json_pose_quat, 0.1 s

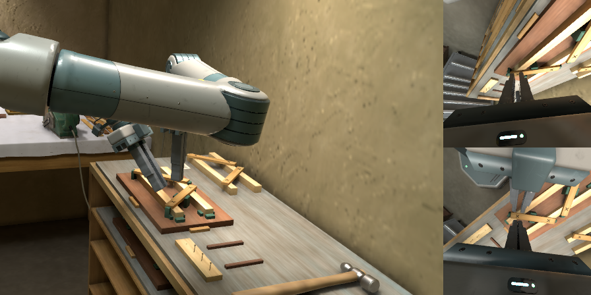R 548 -27 129, 0 -2 -100, 76 65 -1, 2. L 518 5 96, 39 -46 -80, 76 65 0, 13. Base. Camera -34 -1132 582, 51 81 -29, 85 -51 9
{"right": {"position": [0.548, -0.027, 0.129], "rotation": [0.003, 0.421, 0.907, -0.007], "gripper": 0.002}, "left": {"position": [0.518, 0.005, 0.096], "rotation": [0.286, 0.396, 0.862, -0.133], "gripper": 0.013}, "base": [0.000, 0.000, 0.000]}

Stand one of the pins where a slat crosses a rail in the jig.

{"right": {"position": [0.548, -0.028, 0.125], "gripper": 0.000}}
